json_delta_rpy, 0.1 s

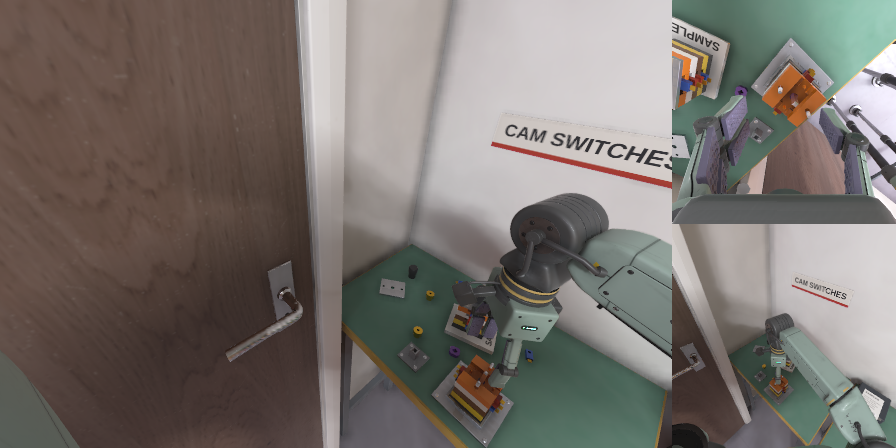R 583 -21 130, 0 0 -100, -91 -41 0, 74. Base. Camera 231 48 549, 70 46 -55, 54 -84 0

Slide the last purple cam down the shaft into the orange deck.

{"arm": {"position": {"x": 5.0, "y": 3.0, "z": -0.5}, "rotation": {"roll": 0.1, "pitch": 0.0, "yaw": 7.7}, "grip": 0.30}}
